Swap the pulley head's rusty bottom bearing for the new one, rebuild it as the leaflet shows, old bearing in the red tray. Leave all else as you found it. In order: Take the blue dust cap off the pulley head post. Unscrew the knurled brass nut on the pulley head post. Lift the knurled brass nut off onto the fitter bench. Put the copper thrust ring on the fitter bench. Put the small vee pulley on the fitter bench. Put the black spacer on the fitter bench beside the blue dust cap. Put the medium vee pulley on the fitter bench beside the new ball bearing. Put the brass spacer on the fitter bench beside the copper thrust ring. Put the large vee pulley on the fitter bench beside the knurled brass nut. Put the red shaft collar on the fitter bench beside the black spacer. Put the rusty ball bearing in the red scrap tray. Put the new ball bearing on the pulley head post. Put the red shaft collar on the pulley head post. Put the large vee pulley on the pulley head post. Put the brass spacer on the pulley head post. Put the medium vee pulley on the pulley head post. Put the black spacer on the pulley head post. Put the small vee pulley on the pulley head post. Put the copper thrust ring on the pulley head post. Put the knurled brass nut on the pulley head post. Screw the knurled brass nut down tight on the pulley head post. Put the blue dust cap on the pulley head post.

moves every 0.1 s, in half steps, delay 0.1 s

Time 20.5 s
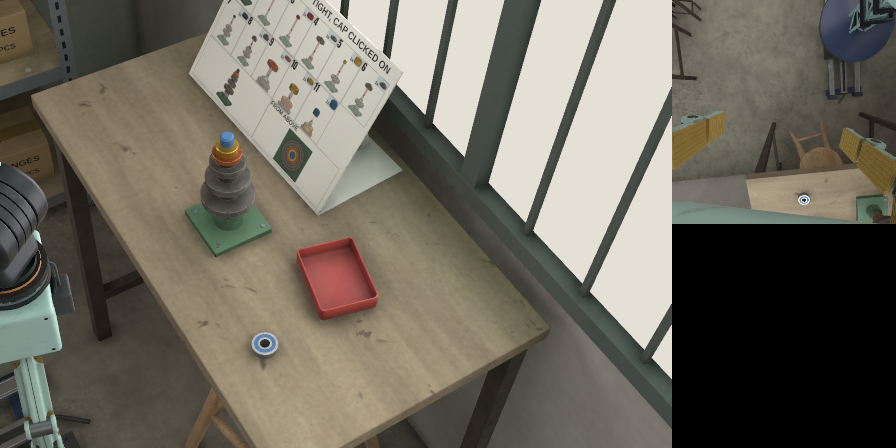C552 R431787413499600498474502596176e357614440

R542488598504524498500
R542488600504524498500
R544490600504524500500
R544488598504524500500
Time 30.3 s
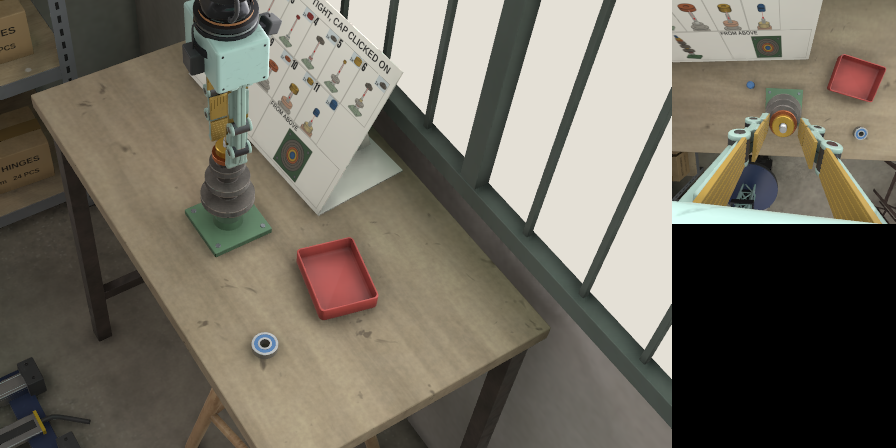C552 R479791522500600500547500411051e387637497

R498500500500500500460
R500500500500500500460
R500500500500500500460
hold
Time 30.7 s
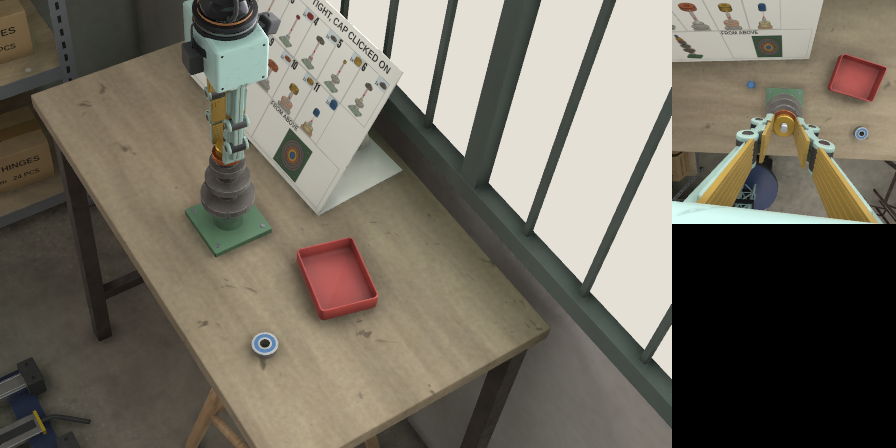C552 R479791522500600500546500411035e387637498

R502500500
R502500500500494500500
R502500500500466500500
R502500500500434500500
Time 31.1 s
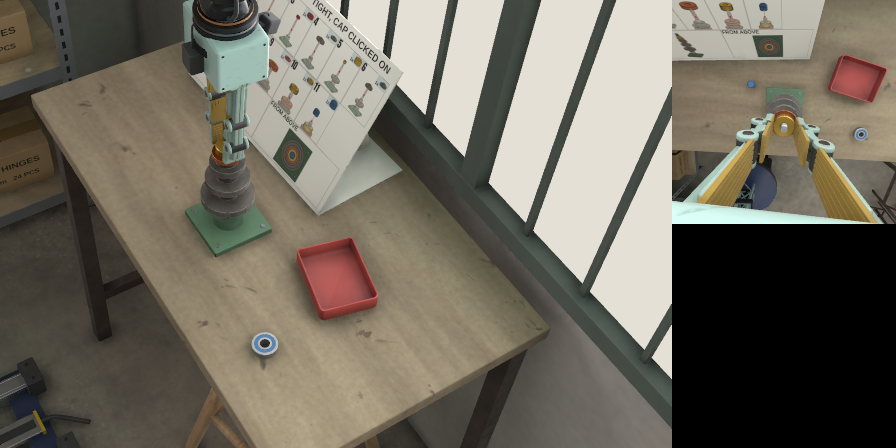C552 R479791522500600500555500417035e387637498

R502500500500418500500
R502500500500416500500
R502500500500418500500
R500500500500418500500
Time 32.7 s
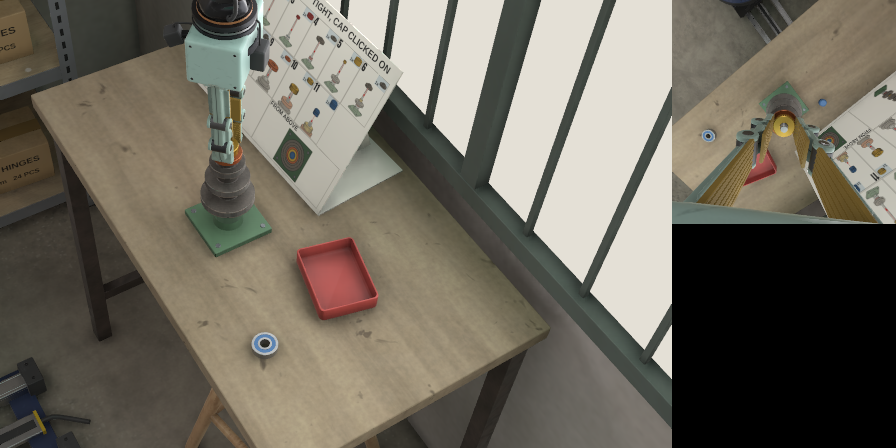C552 R479791522500600500506500600035e387637498

R500500500500422500500
R500500500500420500500
R500500500500420500500
R500500500500420500500
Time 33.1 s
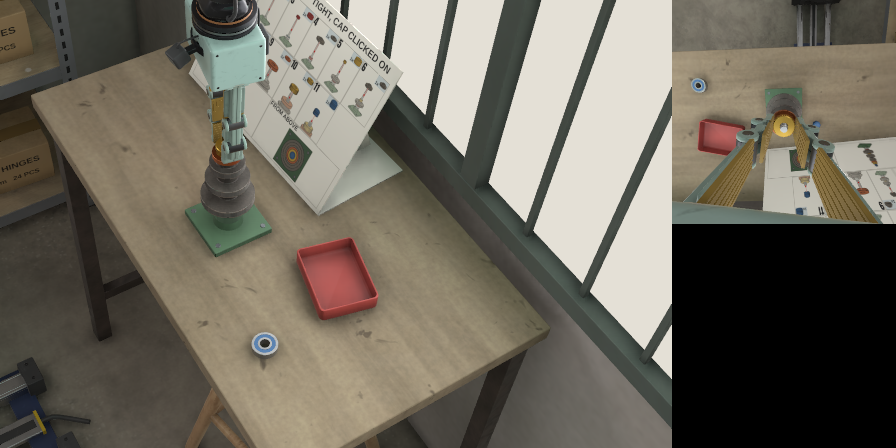C552 R479791522500600500447500585035e387637498

R500500500500420500500
R500500498500420500500
R500500498500420500500
R500500500500422500500
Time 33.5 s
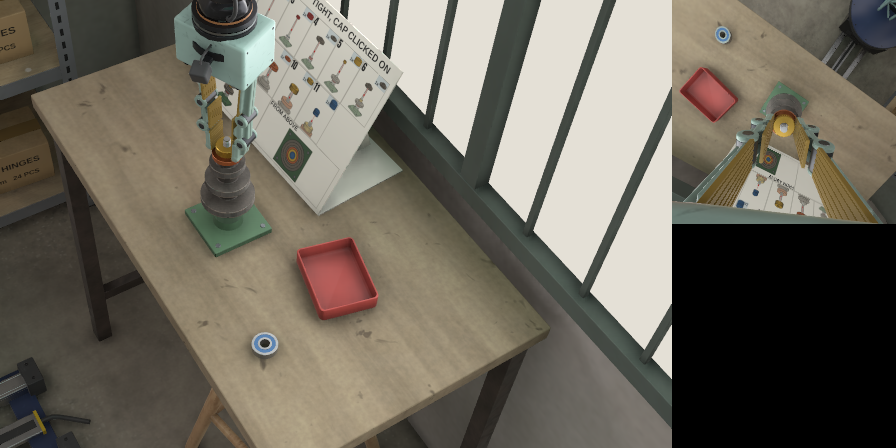C552 R479791522500600500408500538035e387637497

R500500500498422500500
R500500500498420500500
R500500498500420500500
R500500498500420500500
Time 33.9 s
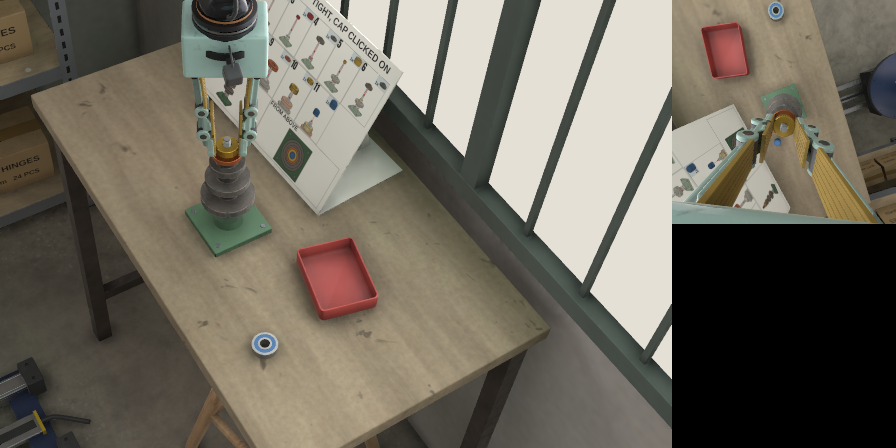C552 R479791522500600500403500478035e387637498

R500500498500420500500
R500500500500420500500
R500500500500420500500
R500500500498420500500
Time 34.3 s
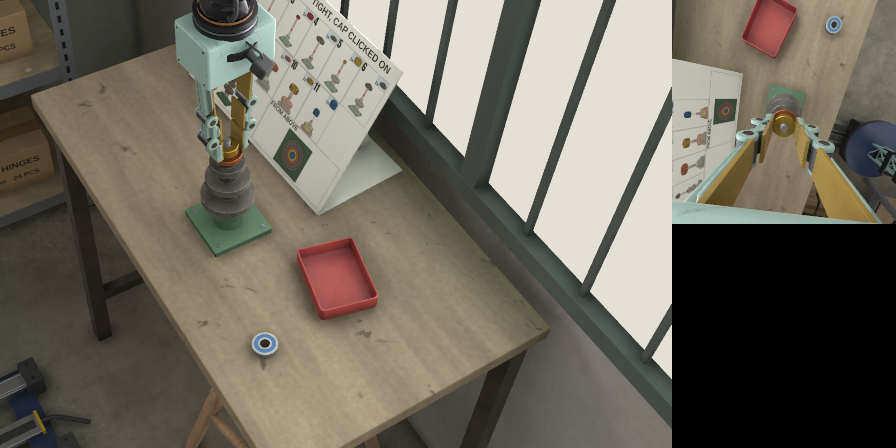C552 R479791522500600500434500425035e387637497

R500500498500420500500
R500500498500422500500
R500500500500422500500
R500500500500430498500
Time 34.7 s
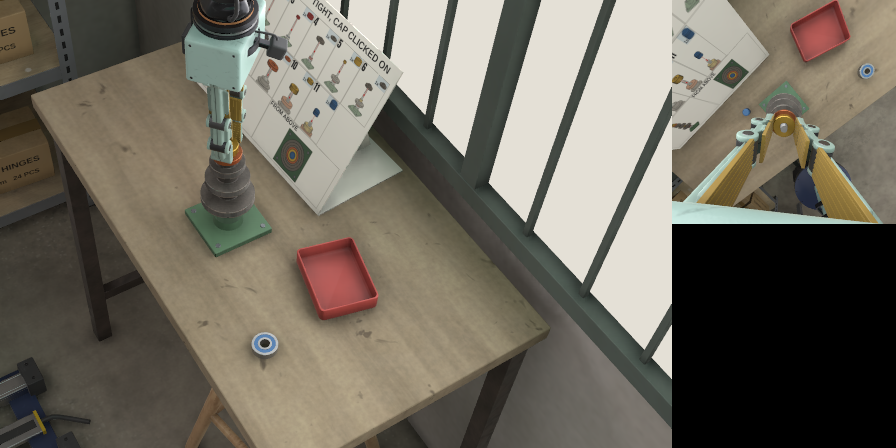C552 R479791522500600500489500401035e387637497

R500500500500460500500
hold
R500500500500500500500
hold
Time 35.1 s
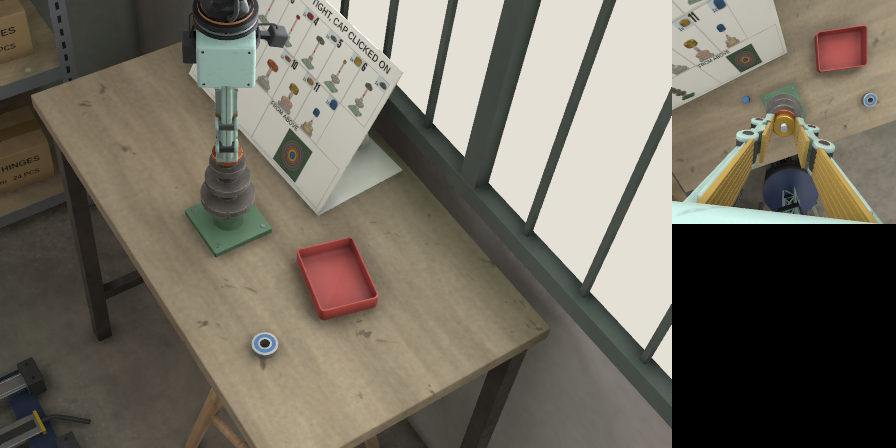C552 R479791522500600500507500400035e387637497

hold
R500500500500500500510
R500500500500500500509
hold
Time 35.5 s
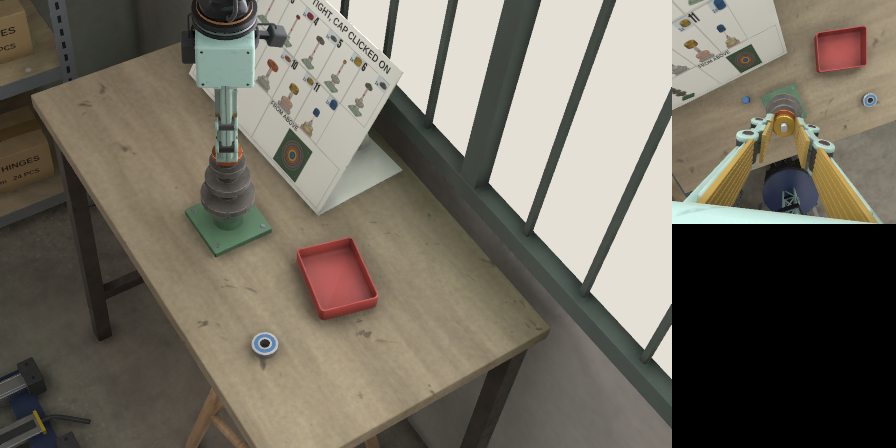C552 R479791522500600500507500400045e387637497

hold
R500500500500510500500
R500500500500542500500
R500500500500570500500
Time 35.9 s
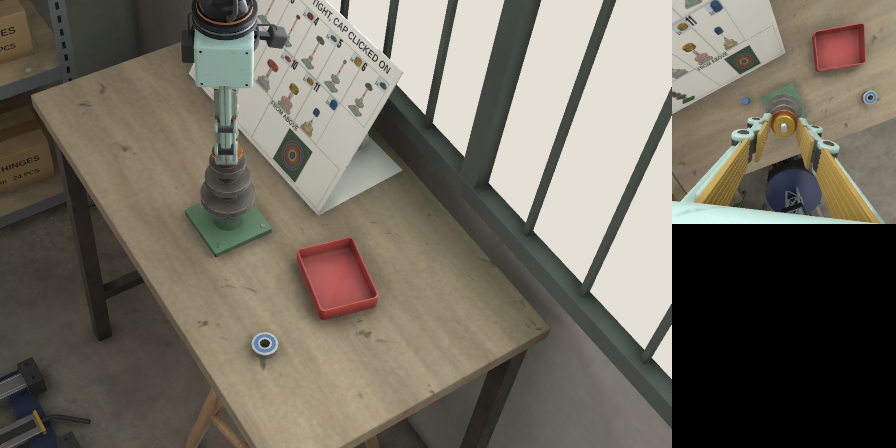C552 R479791522500600500493500400044e387637497

R500500500500580500500
R500500500500580500500
R500500500500578500500
R500500500500580500500
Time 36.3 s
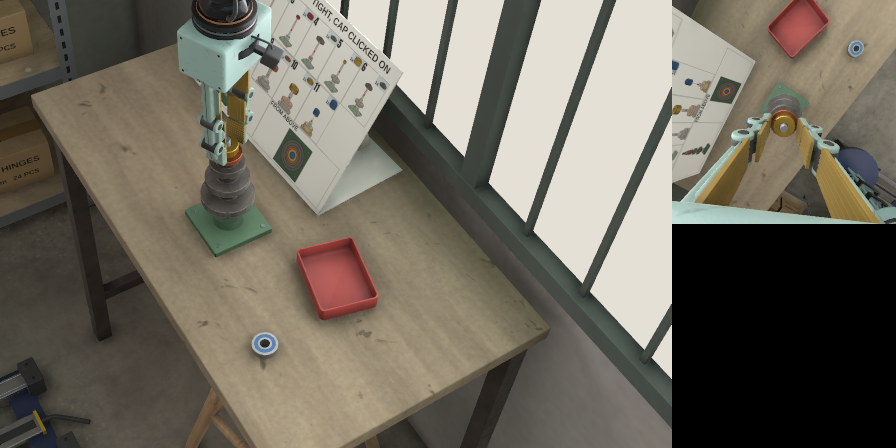C552 R479791522500600500436500423044e387637497

R500500500500580500500
R500500500500578500500
R500500500500580500500
R500500500500580500500
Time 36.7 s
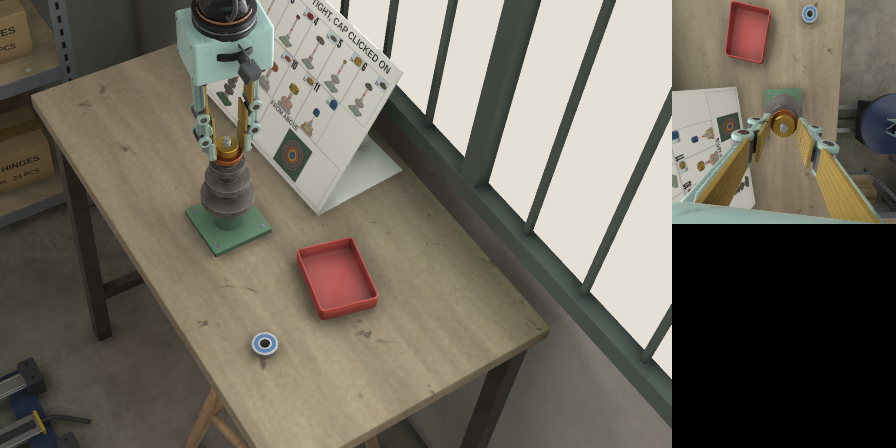C552 R479791522500600500403500475044e387637497

R500500500500580500500
R500500500500580500500
R500500500500578500500
R500500500500580500500
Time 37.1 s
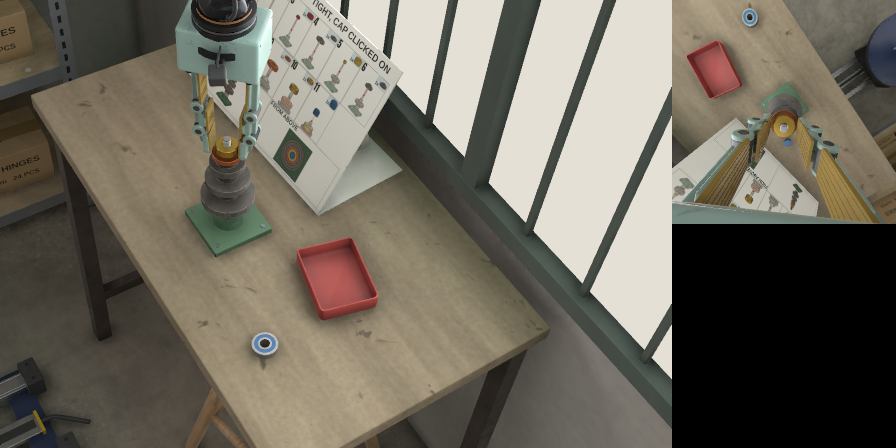C552 R479791522500600500406500535044e387637498

R500500500500580500500
R500500500500578500500
R500500500500578500500
R500500500500580500500
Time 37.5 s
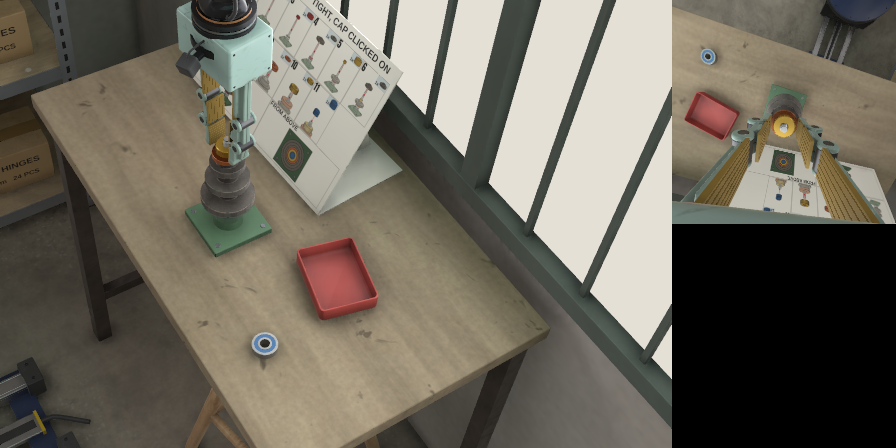C552 R479791522500600500444501583044e387637498

R500500500500580500500
R500500500500580500500
R500500500500580500500
R500500500502580500500
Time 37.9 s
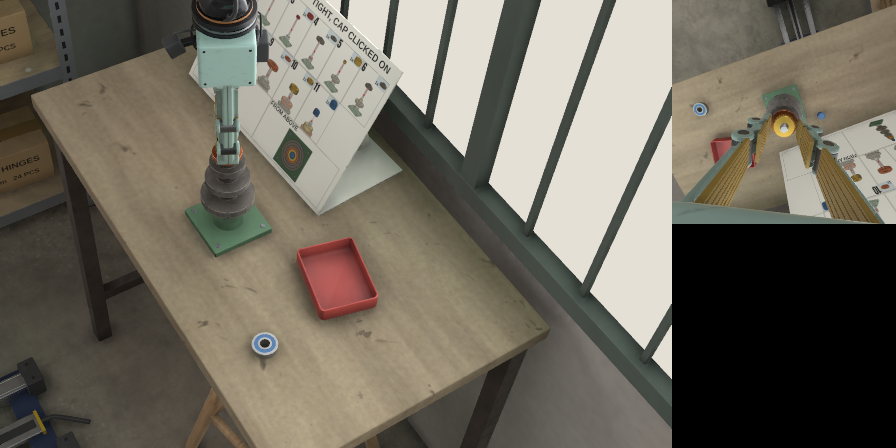C552 R479791522500600499504501600044e387637498

R500500500502580500500
R500500498500578500500
R500500500500578500500
R500500500500580500500
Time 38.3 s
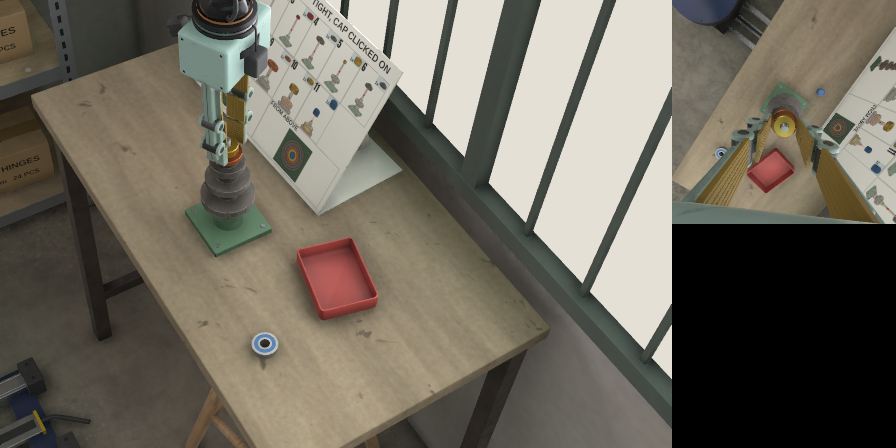C552 R479791522500600500561500579044e387637498

R500500500500580500500
R500500502500580500500
R500500500500580500500
R500500500500578500500
